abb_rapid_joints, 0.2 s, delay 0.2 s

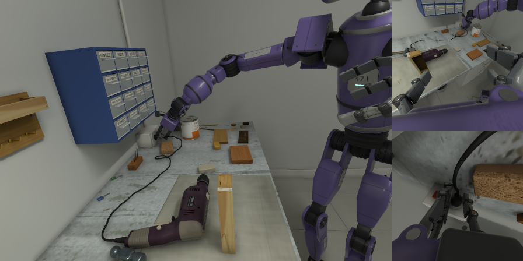R joints 47 83 -59 64 -129 48 68, 527 -767 910, 24 -61 -76, 79 58 -22, 28. L joints 41 48 5 120 -78 83 -10, 471 89 1198, 12 -87 -48, -91 -28 30, 128. Torso joints 511. Camera 986 257 1331, -53 -77 -35, -80 60 -10
T_ROB_R: MoveAbsJ [46.9,82.7,-59.0,64.0,-129.0,48.3,68.4], vmax, fine, tool0;
T_ROB_R: g_MoveTo 27.9;
T_ROB_L: MoveAbsJ [41.2,47.6,4.5,119.6,-77.6,82.7,-10.3], vmax, fine, tool0;
T_ROB_L: g_MoveTo 128.0;
Set_torso [511.2];

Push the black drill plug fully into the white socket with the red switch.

T_ROB_R: MoveAbsJ [45.8,83.6,-58.9,66.1,-130.5,48.0,70.6], vmax, fine, tool0;
T_ROB_R: g_MoveTo 0.0;
T_ROB_L: MoveAbsJ [41.2,47.6,4.6,119.7,-77.6,82.7,-10.3], vmax, fine, tool0;
